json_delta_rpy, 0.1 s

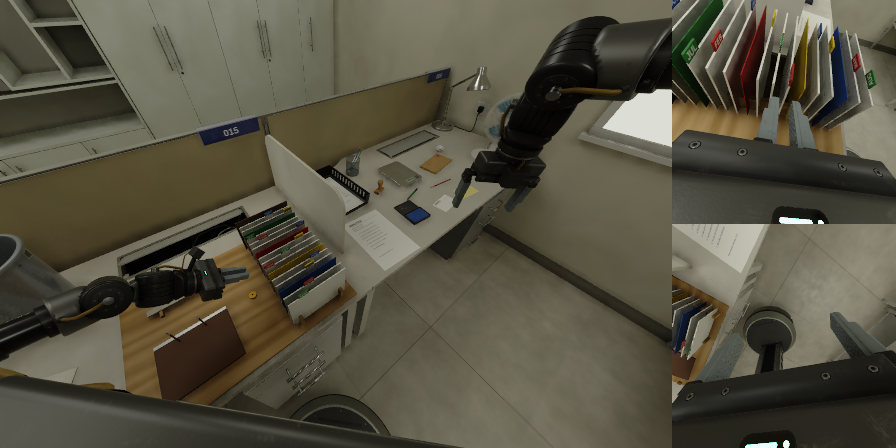R 569 -286 428, 0 0 -100, 0 -100 0, 110. L 452 331 186, 59 -61 -53, -72 -70 0, 14. Base. Camera 130 10 776, 69 8 -72, 12 -99 0

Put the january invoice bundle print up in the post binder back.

{"left": {"position": {"x": 5.1, "y": -8.4, "z": -4.3}}}
